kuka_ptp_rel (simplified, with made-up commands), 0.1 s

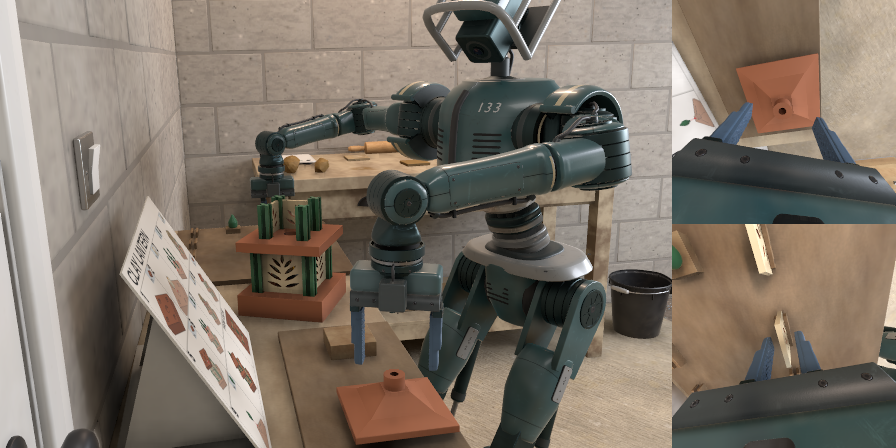R joints 98 106 -107 110 84 -81 -61, 283 -532 61, 1 -1 -100, -91 42 -1, 30. L joints 94 41 -101 59 -83 83 -120, 589 351 104, 1 0 -100, -68 73 -1, 84. Torso joints 394. Base. Camera 1089 965 479, -54 -81 -24, -83 56 -3

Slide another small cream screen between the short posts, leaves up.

R: GRIP(6.3)
